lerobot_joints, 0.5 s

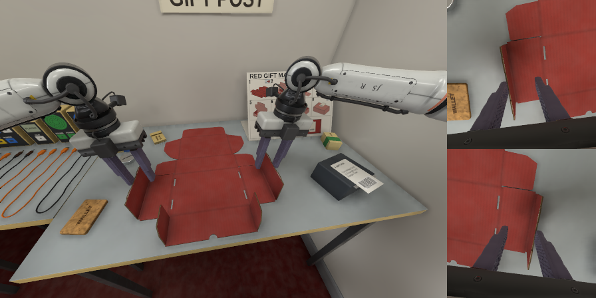R joints 106 47 -97 102 -76 87 -126, 459 -198 92, 1 10 -100, 0 -100 -10, 50. L joints 97 45 -85 102 -80 94 -122, 458 181 92, 0 -10 -100, 0 -100 10, 50. Torso joints 251. Base. Head -9 40. Camera 153 -13 429, 76 -11 -64, -15 -99 0
{"right_j1.pos": 106.0, "right_j2.pos": 47.1, "right_j3.pos": -97.4, "right_j4.pos": 101.9, "right_j5.pos": -75.5, "right_j6.pos": 87.4, "right_j7.pos": -125.9, "right_grip.pos": 39, "left_j1.pos": 96.6, "left_j2.pos": 44.8, "left_j3.pos": -85.2, "left_j4.pos": 101.6, "left_j5.pos": -80.4, "left_j6.pos": 93.6, "left_j7.pos": -122.3, "left_grip.pos": 39, "t1.pos": 250.6, "forward.pos": 0.0, "left.pos": 0.0, "turn_left.pos": 0.0, "pan.pos": -8.5, "tilt.pos": 40.1}

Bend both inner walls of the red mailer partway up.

{"right_j1.pos": 103.5, "right_j2.pos": 49.7, "right_j3.pos": -98.0, "right_j4.pos": 95.7, "right_j5.pos": -76.9, "right_j6.pos": 87.0, "right_j7.pos": -134.8, "right_grip.pos": 39, "left_j1.pos": 94.1, "left_j2.pos": 48.0, "left_j3.pos": -85.3, "left_j4.pos": 95.8, "left_j5.pos": -82.3, "left_j6.pos": 92.9, "left_j7.pos": -131.5, "left_grip.pos": 39, "t1.pos": 253.4, "forward.pos": 0.0, "left.pos": 0.0, "turn_left.pos": 0.0, "pan.pos": -8.5, "tilt.pos": 40.1}
